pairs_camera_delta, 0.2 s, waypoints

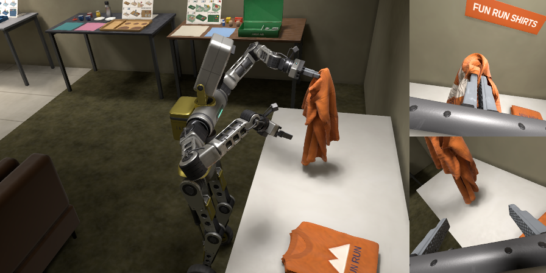R 318 -26 1527, 69 20 69, 57 45 -69, 110. L 520 -284 1663, 91 34 -22, -38 55 -74, 5. Base. Camera 2133, -9 -82 -57

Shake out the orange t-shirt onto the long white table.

R: position x=-8 y=-8 z=+5 rotation rx=+0.5 ry=-1.6 rz=-4.9 | L: position x=+0 y=+4 z=+3 rotation rx=+0.1 ry=-0.2 rz=+0.4 grip=-5 | base forward=+0 left=+0 turn_left=+0.0
